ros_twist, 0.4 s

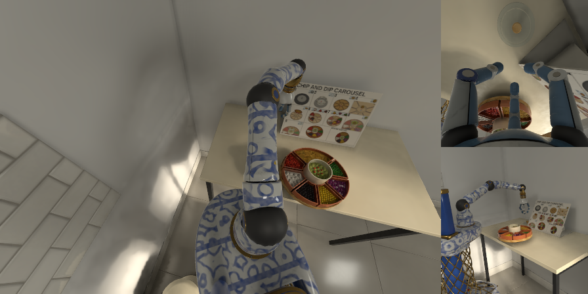R 564 -360 154, 3 -4 -100, -28 -96 3, 41, tips 0 -30 147, 24 14 146, -24 14 147. Base. Camera 9 131 776, 55 -16 -82, -27 -96 0

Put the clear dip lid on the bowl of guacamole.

twist: {linear: {x: 0.139, y: 0.011, z: -0.152}, angular: {x: -0.06, y: -0.01, z: 0.55}}
gripper: {position: 0.040}
thumb: {thumb_x: 0.000, thumb_y: 0.014, thumb_z: 0.000}
index: {index_x: 0.015, index_y: 0.010, index_z: 0.005}
middle: {middle_x: -0.016, middle_y: 0.010, middle_z: 0.005}
cmd_vel: {linear: {x: 0.000, y: 0.000}, angular: {z: 0.000}}
